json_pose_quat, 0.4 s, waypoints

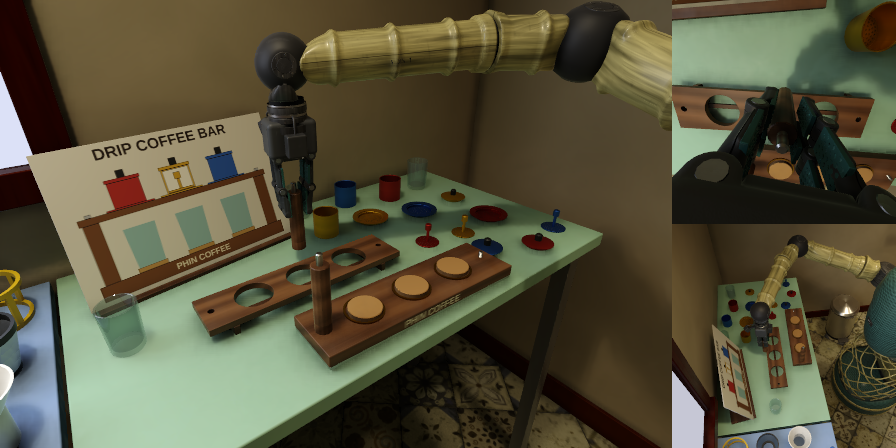R 796 56 147, 0 1 -100, -24 -97 -1, 24. Camera 210 367 433, 74 -50 -45, -58 -82 -3
{"arm": {"position": [0.796, 0.056, 0.147], "rotation": [0.003, -0.993, 0.120, 0.000], "gripper": 0.024}}

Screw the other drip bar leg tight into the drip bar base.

{"arm": {"position": [0.709, -0.060, 0.191], "rotation": [-0.001, -0.997, -0.077, 0.002], "gripper": 0.000}}
